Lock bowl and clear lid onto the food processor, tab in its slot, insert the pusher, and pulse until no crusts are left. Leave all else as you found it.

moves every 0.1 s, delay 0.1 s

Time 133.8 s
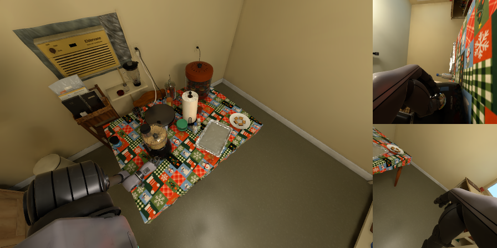C555 R598668182500600500580500561096t515488623i526605624m505606625r484606622l460602603e543605094 L442731326515549586413547488014t511467624i522440625m505435625r488458557l472460552e395643262 E553555

L502500506501506516500
L502500506501502504500
L501500506500497490500
L501500506499494482500
L501501506499494480500
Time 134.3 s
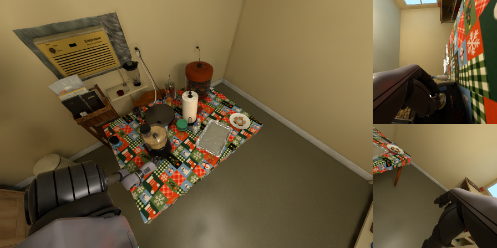C555 R598668182500600500580500561096t515488623i526605624m505606625r484606622l460602603e543605094 L442731326513550586409541490014t511467624i522440625m505436625r488458557l472460552e391640262 E553555

L501501506500494481500
L501501506500495482500
L501500506500497488500
hold
hold
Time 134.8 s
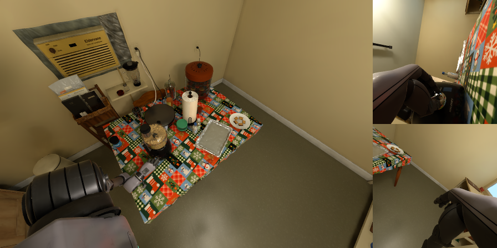C555 R598668182500600500580500561096t515488623i526605624m505606625r484606622l460602603e542605094 L442731326519546587424563483014t511467624i522440625m505435625r488458557l472460552e401646263 E553555

L501500506500500501500
L502500506500502507500
L502500506501504513500
L502500506501506517500
L502500506501506518500
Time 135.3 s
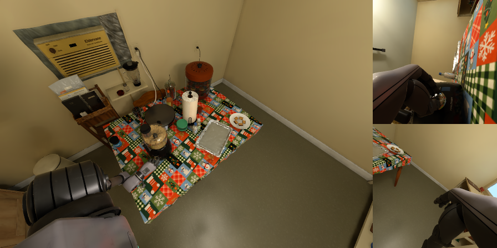C555 R598668182500600500580500561096t515488623i526605624m505606625r484606622l460602603e543605094 L442731326516548586417553486014t511467624i522440625m505435625r488458557l472460552e398644263 E553555

L502500506501506519500
L502500506501506517500
L502500506501504511500
hold
hold
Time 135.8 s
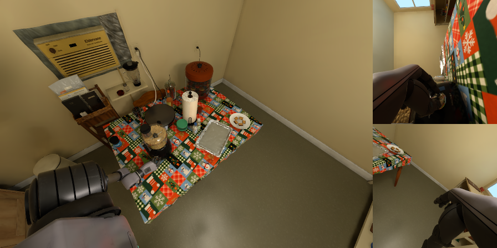C555 R598668182500600500580500561096t515488623i526605624m505606625r484606622l460602603e543605094 L442731326510551586405529494014t511467624i522440625m505436625r488458557l472460552e389639262 E553555

L501500506500501500500
hold
hold
hold
hold
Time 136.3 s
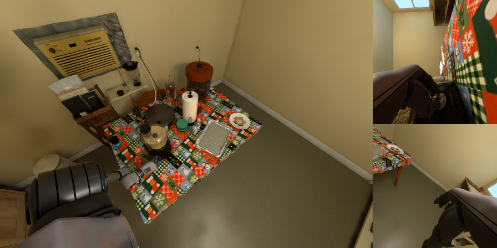C555 R598668182500600500580500561096t515488623i526605624m505606625r484606622l460602603e543605094 L442731326510551586404529494014t511467624i522440625m505436625r488458557l472460552e389638262 E553555

hold
hold
hold
hold
hold
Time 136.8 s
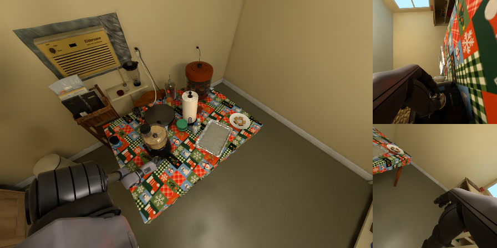C555 R598668182500600500580500561096t515488623i526605624m505606625r484606622l460602603e543605094 L442731326510551586404529494014t511467624i522440625m505436625r488458557l472460552e389638262 E553555

hold
hold
hold
hold
hold
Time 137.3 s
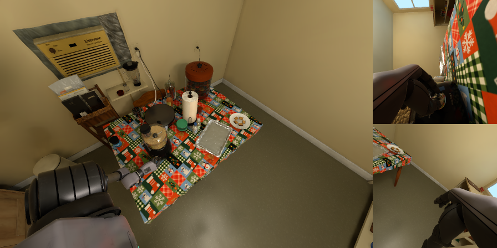C555 R598668182500600500580500561096t515488623i526605624m505606625r484606622l460602603e543605094 L442731326510551586404529494014t511467624i522440625m505436625r488458557l472460552e389638262 E553555

hold
hold
hold
hold
hold
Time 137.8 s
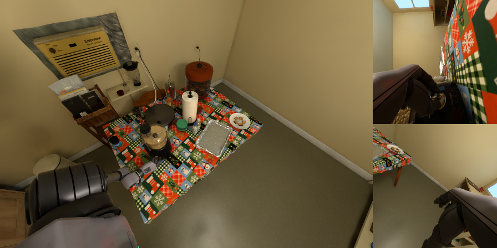C555 R598668182500600500580500561096t515488623i526605624m505606625r484606622l460602603e543605094 L442731326510551586404529494014t511467624i522440625m505436625r488458557l472460552e389638262 E553555

hold
hold
hold
hold
hold
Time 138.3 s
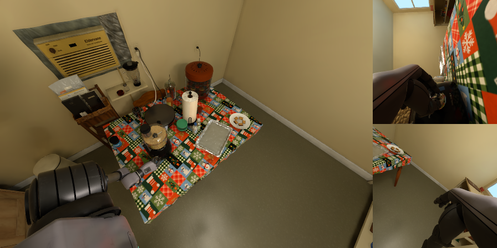C555 R598668182500600500580500561096t515488623i526605624m505606625r484606622l460602603e543605094 L442731326510551586404529494014t511467624i522440625m505436625r488458557l472460552e389638262 E553555

hold
hold
hold
hold
hold
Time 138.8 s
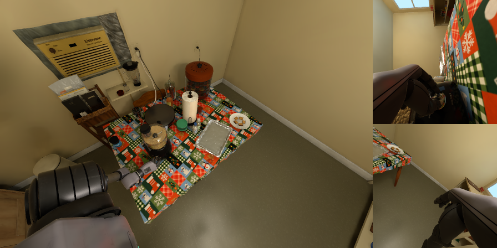C555 R598668182500600500580500561096t515488623i526605624m505606625r484606622l460602603e543605094 L442731326510551586404529494014t511467624i522440625m505436625r488458557l472460552e389638262 E553555

L501500506500498492500
L501500506500495484500
L501501506499494480500
L501501506499494480500
L501501506499494481500
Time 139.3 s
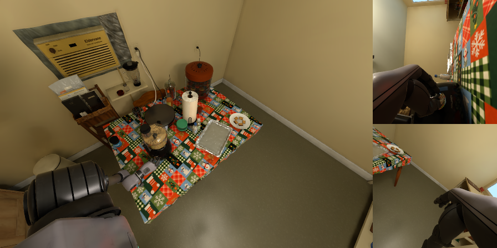C555 R598668182500600500580500561096t515488623i526605624m505606625r484606622l460602603e543605094 L442731326515549586413548488014t511467624i522440625m505435625r488458557l472460552e394642262 E553555

L501501506500494482500
L501501506500496488500
hold
L501500506500500499500
L501500506500501501500
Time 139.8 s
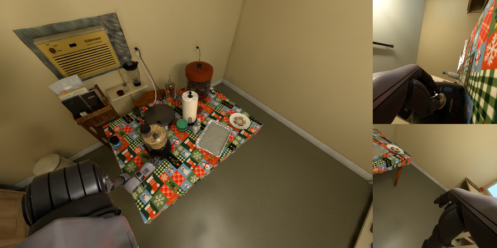C555 R598668182500600500580500561096t515488623i526605624m505606625r484606622l460602603e543605094 L442731326519546587425564482014t510467624i522440625m505435625r488458557l472460552e402647263 E553555

L501500506500503507500
L502500506501504514500
L502500506501506518500
L502500506501506519500
L502500506501506519500
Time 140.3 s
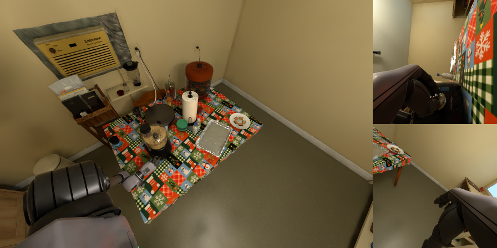C555 R598668182500600500580500561096t515488623i526605624m505606625r484606622l460602603e543605094 L442731326515549586413548488014t511467624i522440625m505435625r488458557l472460552e396643262 E553555

L502500506501506516500
L501500506501502503500
L501500506500497490500
L501500506499495482500
L501501506499494481500
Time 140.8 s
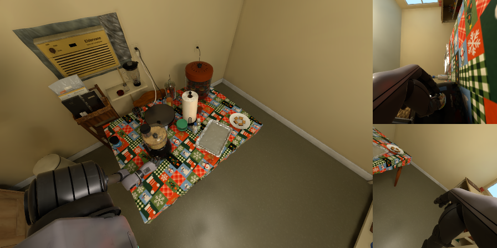C555 R598668182500600500580500561096t515488623i526605624m505606625r484606622l460602603e543605094 L442731326513549586410542490014t511467624i522440625m505436625r488458557l472460552e392640262 E553555

L501501506500494481500
L501501506500495482500
L501500506499497488500
hold
L501500506500499499500
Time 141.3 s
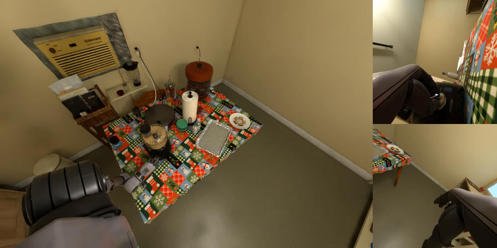C555 R598668182500600500580500561096t515488623i526605624m505606625r484606622l460602603e542605094 L442731326519546586425564483013t510467624i521442624m505435625r488458557l472460552e401646263 E553555

L501500506501500501500
L501500507501502507500
L502500507501504514500
L502500507501505518500
L502500507501506519500
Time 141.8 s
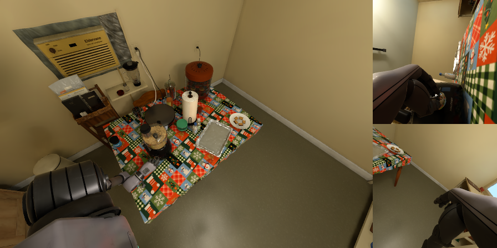C555 R598668182500600500580500561096t515488623i526605624m505606625r484606622l460602603e543605094 L442731326517548586417554486013t510467624i521442624m505436625r488458557l472460552e398645263 E553555

L502500507501506518500
L502500507501505517500
L502500507501503511500
hold
L501500507500501501500
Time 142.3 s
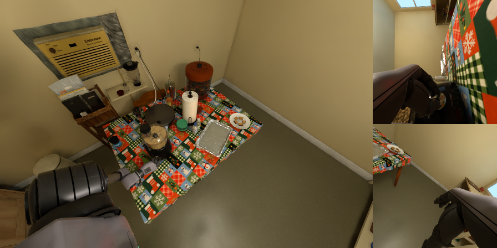C555 R598668181500600500580500561096t515488623i526605624m505606625r484606622l460602603e543605094 L442731326511550586405530494012t510467624i521443624m505436625r488458557l472460552e390639262 E553555

hold
hold
hold
hold
hold
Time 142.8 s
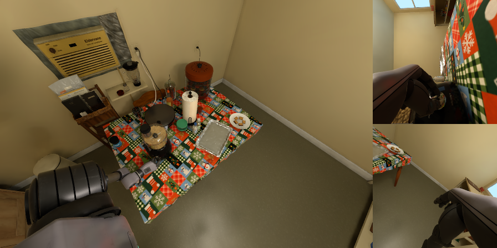C555 R598668182500600500580500561096t515488623i526605624m505606625r484606622l460602603e543605094 L442731326511551585405529494011t510466624i521446623m505435625r488458557l472460552e389638263 E553555

hold
hold
hold
hold
hold
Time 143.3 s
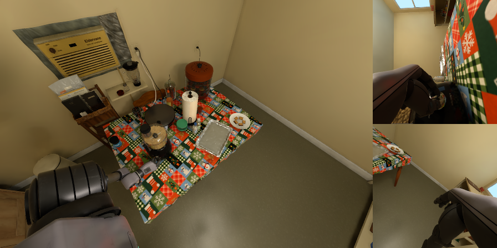C555 R598668182500600500580500561096t515488623i526605624m505606625r484606622l460602603e543605094 L442731326511551586405530494011t510466624i521446623m505435625r488458557l472460552e389638262 E553555

hold
hold
hold
hold
hold
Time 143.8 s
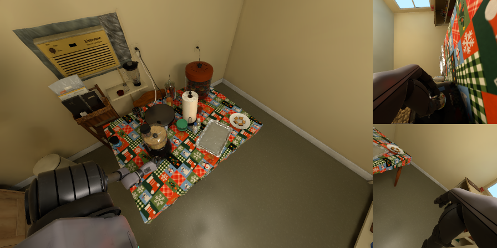C555 R598668182500600500580500561096t515488623i526605624m505606625r484606622l460602603e543605094 L442731326511551586405530494011t510466624i521446623m505435625r488458557l472460552e389638262 E553555

hold
hold
hold
hold
Li499508497m500515494r500499499l500499499
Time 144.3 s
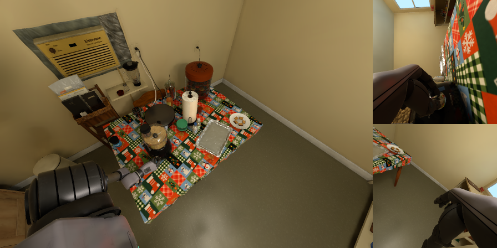C555 R598668182500600500580500561096t515488623i526605624m505606625r484606622l460602603e543605094 L442731326511551586405530494011t510466624i521446623m505435625r488458557l472460552e389638262 E553555

Lt506481493i500504499m500512496r500500501l500500501
Lt505494498i500496501m500505498r500501505l500501504
Lt505503501i501490502m500501500r501504508l501503506
Lt505505501i501489502m500499500r500502507l501502506
L502500506i501488502r500501505l500501504
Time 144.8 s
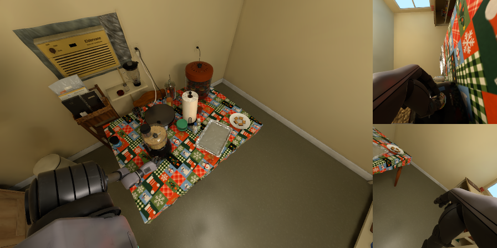C555 R598668182500600500580500561096t515488623i526605624m505606625r484606622l460602603e543605094 L442731326511551586405530494013t513467624i521443623m505435625r489460562l473462556e389638263 E553555

Lt502505501i501488503l500500503
L500497501501500502500t501503500i500496501m500501500
L500495496501501505500t500504500i500499500m500499500r500500501
L500492489500503507500t499508500i500498499m500495500
L499490482500503509500t499509500i501494500m500492500
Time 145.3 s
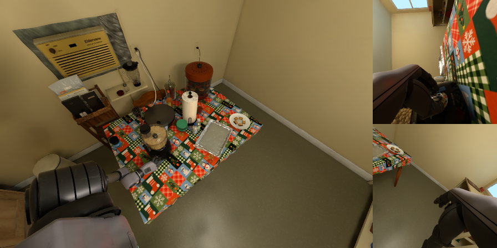C554 R598668182500600500580500561096t515488623i526605624m505606625r484606622l460602603e543605094 L442729325509551586403525495026t517474624i522433626m505434625r489460566l473462560e388638262 E553555

L498487477501503510500t499509500i501491500m500490500
L499485475501503510500t499509500i501489500m500489500
L499486478500503509500t499510500i501489500m500489500
L500489483500503507500t500509500i501491500m500491500
L500494490
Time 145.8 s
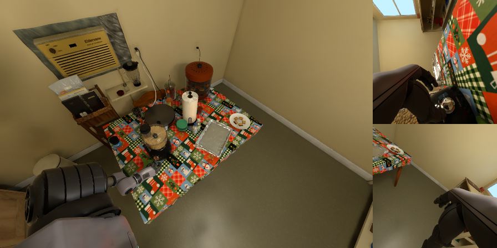C554 R598668182500600500580500561096t515488623i526605624m505606625r484606622l460602603e543605094 L441723314505552585400509501054t515488624i524418626m505418626r489460566l473462560e379630256 E553555

hold
hold
hold
hold
hold
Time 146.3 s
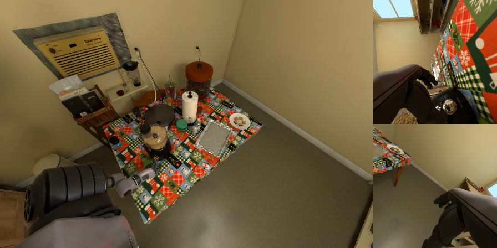C554 R598668182500600500580500561096t515488623i526605624m505606625r484606622l460602603e543605094 L441722313505552585400507502062t515492624i524415626m505415626r489460566l473462560e377628254 E553555

hold
hold
hold
hold
hold
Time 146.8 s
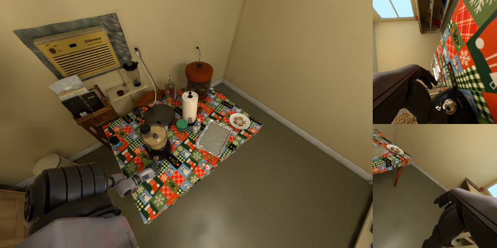C554 R598668182500600500580500561096t515488623i526605624m505606625r484606622l460602603e543605094 L441722313505552586400507502062t515492624i524415626m505415626r489460566l473462560e378628254 E553555

hold
hold
hold
hold
hold
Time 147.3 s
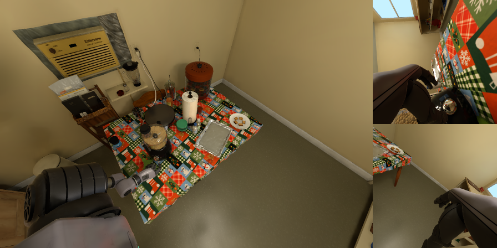C554 R598668182500600500580500561096t515488623i526605624m505606625r484606622l460602603e543605094 L441722313505552586400507502062t515492624i524415626m505415626r489460566l473462560e378628254 E553555

hold
hold
hold
hold
hold
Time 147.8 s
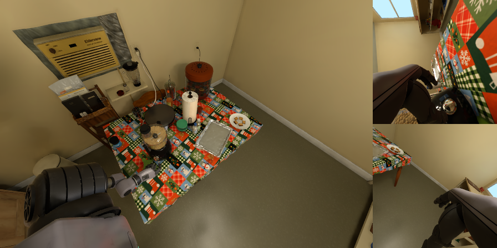C554 R598668182500600500580500561096t515488623i526605624m505606625r484606622l460602603e543605094 L441722313505552585400507502062t515492624i524415626m505415626r489460566l473462560e378628254 E553555

hold
hold
hold
hold
hold
